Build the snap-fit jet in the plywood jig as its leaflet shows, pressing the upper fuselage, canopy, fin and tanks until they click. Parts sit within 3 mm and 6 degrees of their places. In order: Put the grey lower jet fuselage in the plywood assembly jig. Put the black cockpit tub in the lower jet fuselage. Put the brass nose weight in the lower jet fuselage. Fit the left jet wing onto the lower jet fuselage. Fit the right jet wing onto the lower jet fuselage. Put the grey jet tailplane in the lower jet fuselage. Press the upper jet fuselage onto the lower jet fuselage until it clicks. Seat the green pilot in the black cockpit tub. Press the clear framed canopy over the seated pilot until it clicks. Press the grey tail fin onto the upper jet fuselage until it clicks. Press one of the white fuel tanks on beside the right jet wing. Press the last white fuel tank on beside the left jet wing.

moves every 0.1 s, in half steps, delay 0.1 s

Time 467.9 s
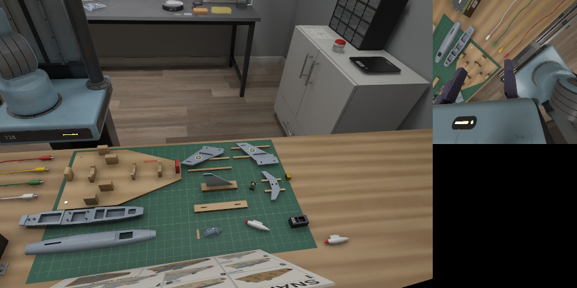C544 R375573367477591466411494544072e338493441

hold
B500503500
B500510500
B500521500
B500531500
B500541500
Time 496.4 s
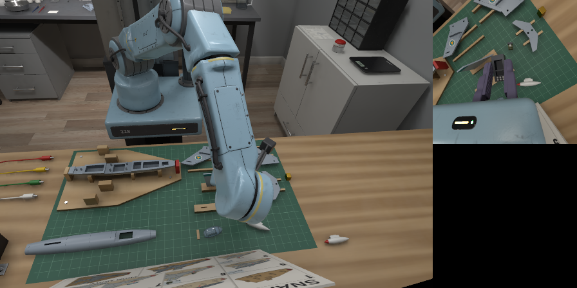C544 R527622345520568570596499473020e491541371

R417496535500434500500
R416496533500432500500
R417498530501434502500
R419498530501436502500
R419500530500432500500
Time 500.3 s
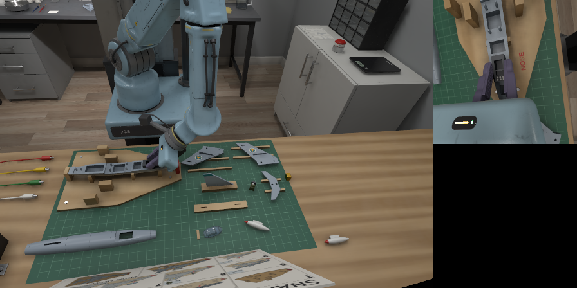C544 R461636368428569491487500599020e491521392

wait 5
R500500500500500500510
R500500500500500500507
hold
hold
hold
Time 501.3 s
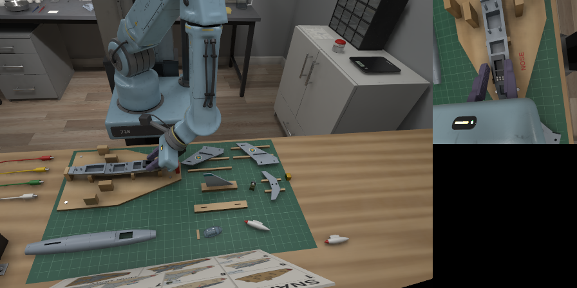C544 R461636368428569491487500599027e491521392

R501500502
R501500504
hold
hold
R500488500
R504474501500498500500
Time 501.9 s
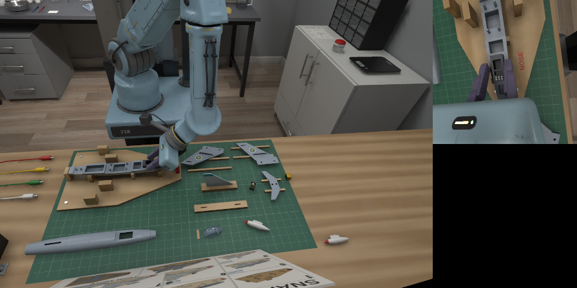C544 R461635369428569491487500599027e491520393

R529462499500488500500
R560458496500476500500
R587466496500462500500
R601480495500452500511
R611488494500446500500
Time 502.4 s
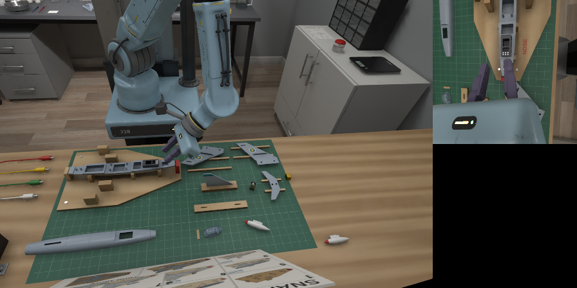C544 R478626368433569473462500592028e492515404

R613492494500446500500
R614498495500448500500
R614502495500448500500
R616502497502446499500
R616504497502446499500
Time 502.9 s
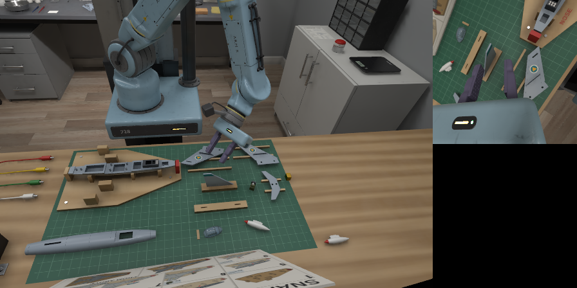C544 R506625367452569447425499567038e498516411

R616506497501448497500
R615508497499448498500
R615512497500448500500
R615516499502446499500
R611522499502448499500
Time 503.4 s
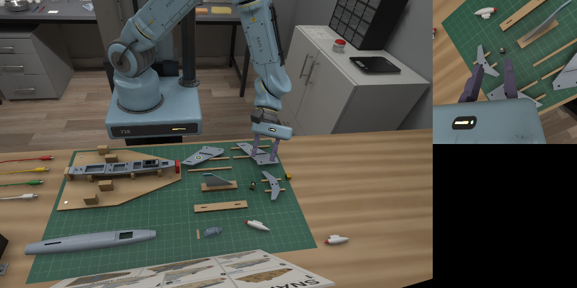C544 R538627366483570431403499523038e506521416

R602528499502452499500
R580538500502464499500
R550542499500478500500
R525532498
R508520499
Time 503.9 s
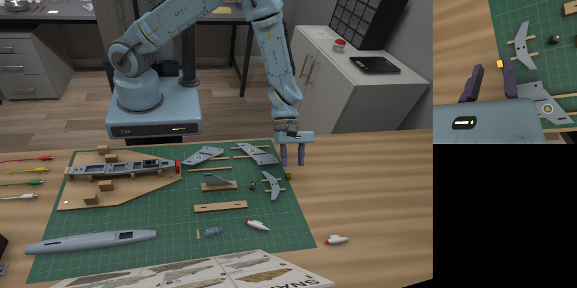C544 R559636366505571430400499491038e514529415

R500510500
hold
hold
R497500499
hold
hold
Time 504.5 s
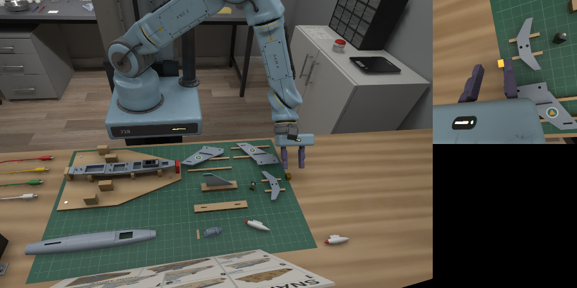C544 R559638366506571430400499491038e516531415

R500500500500498500500
hold
hold
R503506497502500499487
R505516494
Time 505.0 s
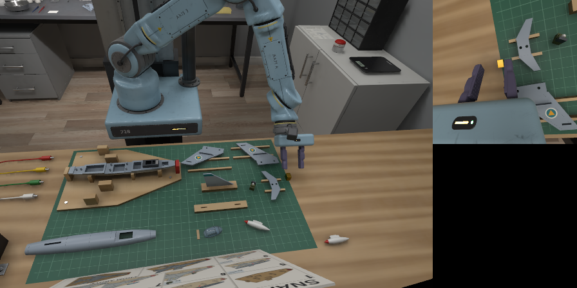C544 R559638366506571430401499490038e516531415

R505526490499500498500
R505528490499500498500
R505522494
R502512499
R503506501
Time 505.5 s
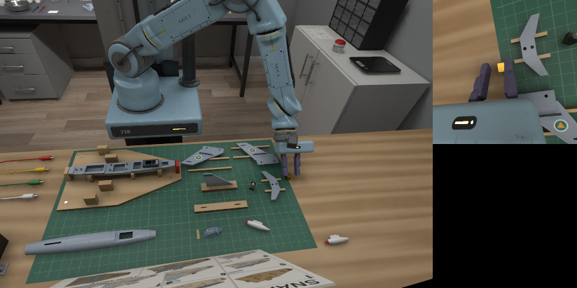C544 R560644364507571430400500490025e519536413

hold
R500500500
R500498500500500500475
hold
hold
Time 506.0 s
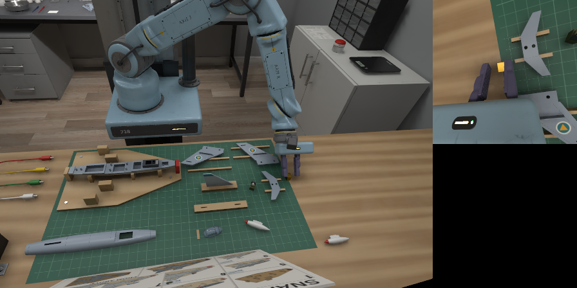C544 R560644364507571430401500490018e519536413

hold
hold
hold
hold
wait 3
R498490501
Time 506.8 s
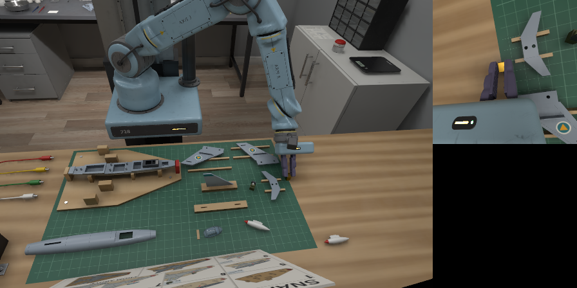C544 R561644364507571430401500490012e519536413

R494476500500502500500
R473460500500512500500
R446454500500524500500
R418456501500538500500
R401464500500548500500
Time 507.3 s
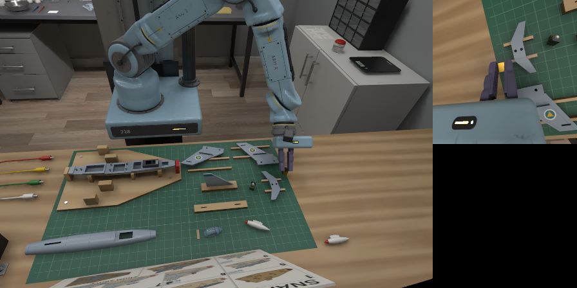C544 R555637364501571430400500499012e514530414

R396472502500554500500
R396476503500554500500
R394480504501554502500
R392482503501554502500
R392484505500554500500
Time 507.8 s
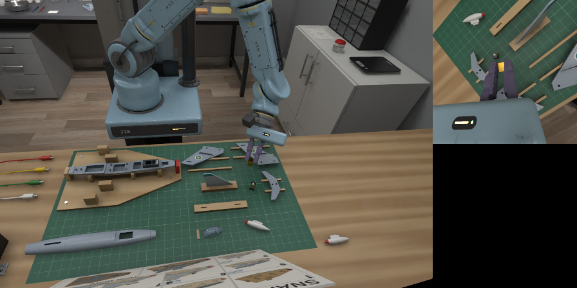C544 R527629365470571437410501544012e505521413

R390484505500554500500
R393486507500554500500
R393490507503554501500
R394494508503554501500
R394498508500554500500
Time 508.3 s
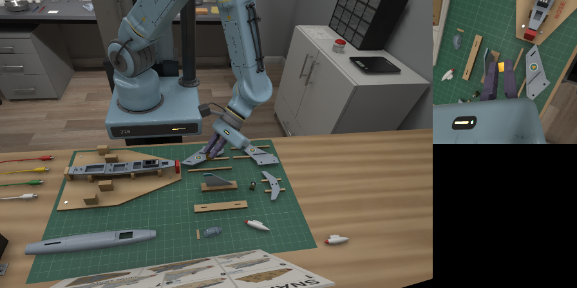C544 R499625367444572459442500581012e496516408

R399504507500552500500
R406514507500550500500
R430526505501536502500
R453534504501522502500
R476530503500510500500
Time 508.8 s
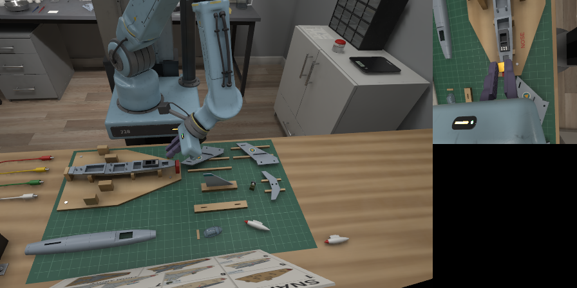C544 R474627369431572488483500598012e489515399

R492520501
R500508500
hold
hold
hold
hold
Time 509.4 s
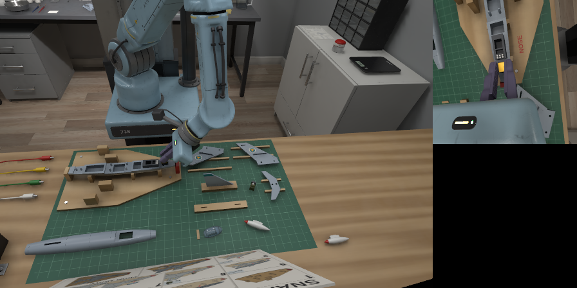C544 R470632369431572491487500599012e490518395

hold
R502500499
R503502497501502502500
R503504497
hold
R500504500
R500506500
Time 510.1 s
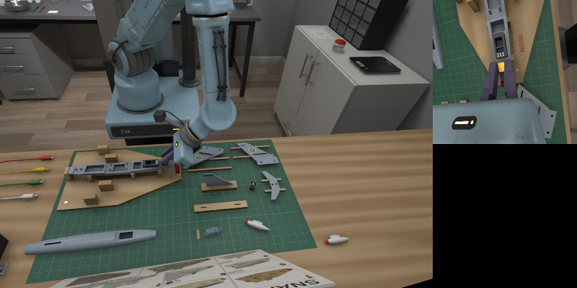C544 R471633369430571492488500599012e491519395

R500506500
R500504500
R500508500
R500500500
hold
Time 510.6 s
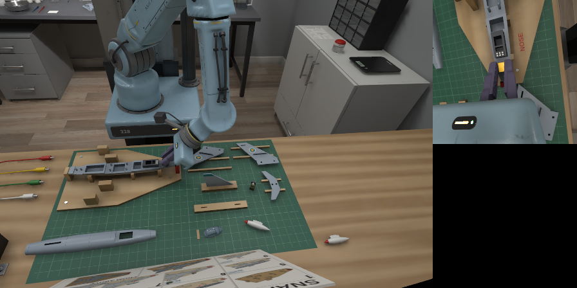C544 R471634369430571492488500599012e492520394

hold
hold
hold
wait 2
R500498500
R500496500
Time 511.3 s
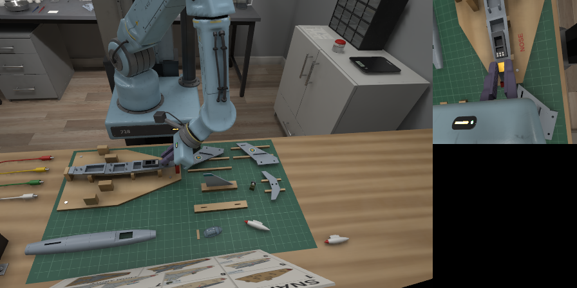C544 R471633369430571492488500599012e491520394

R500498500500498500500
hold
R500502500
R500504500
R500506500
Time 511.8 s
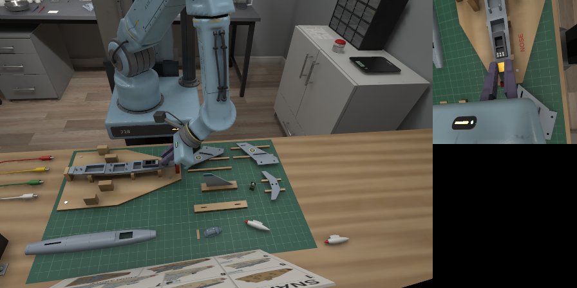C544 R471633369430571491487500599012e491520395

R500506500
R500508500
R500510500
R500508500
R500504500
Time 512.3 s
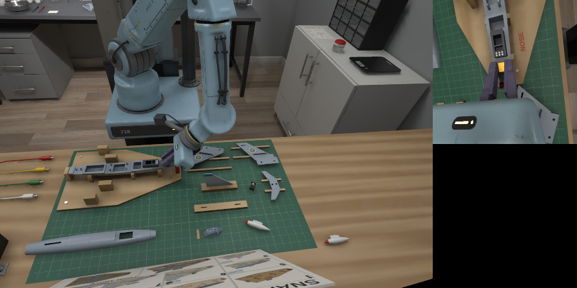C544 R471636369430571491487500599012e493521394

hold
hold
R500502500502500499510
R500502500502500499507
R500500500500500500500
hold
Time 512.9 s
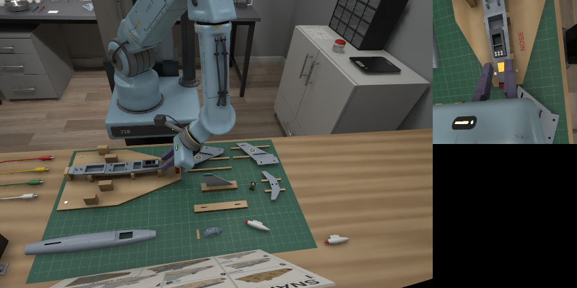C544 R471636369430571492487499599019e493522393

hold
R499500503
hold
R501500502
hold
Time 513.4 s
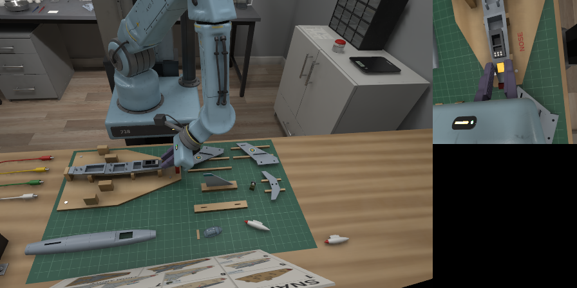C544 R471636369430571491487499599019e493521393

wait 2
R500492500
R500482500
R500472500
R500468500
R500474500
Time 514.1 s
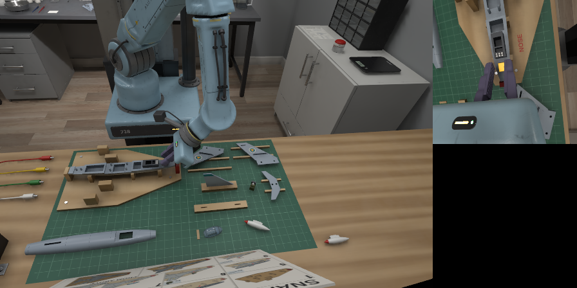C544 R471632369430571491487499599019e491519395

R500486500
R499494498
hold
R500500500
hold
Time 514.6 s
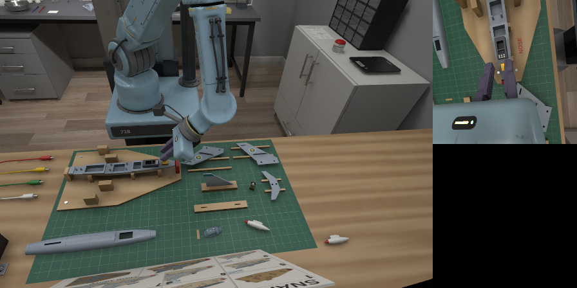C544 R471628369430571491487499599019e488516397

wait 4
B500496500
B500484500
B500469500
B500460499
B500463499
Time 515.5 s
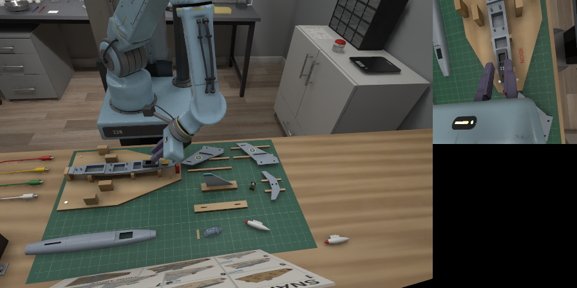C544 R462628368430571491487499599019e482516396

B500477500
hold
hold
hold
hold
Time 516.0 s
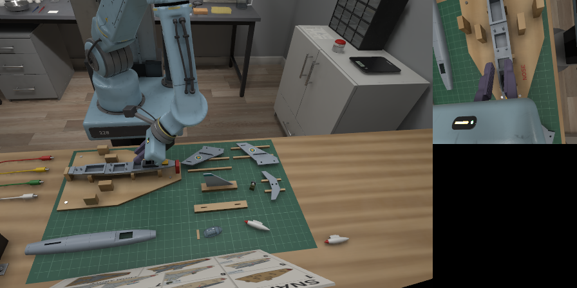C544 R454628367430571491487499599019e471516395

hold
hold
R503488501
R509476503
R537468509
R567466514500500500510
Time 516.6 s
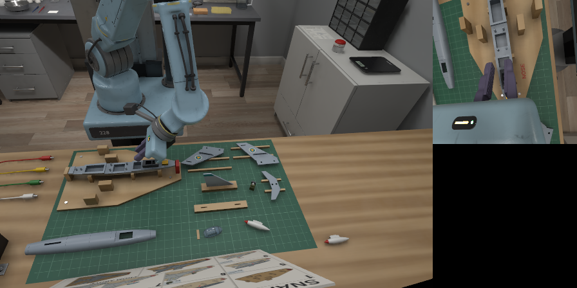C544 R456625367430571491487499599019e470514398

R597474522
R613486527500498500500
R620498529
R620504529499500498500
R622508529499500498500
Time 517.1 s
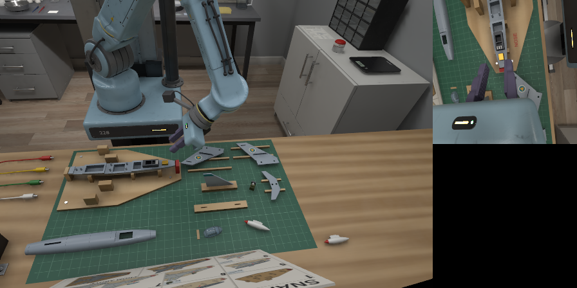C544 R484620374431571491486499599029e481518403

R618510528
R620514529499498498500
R618518530
R615520526
R617522526500498500500
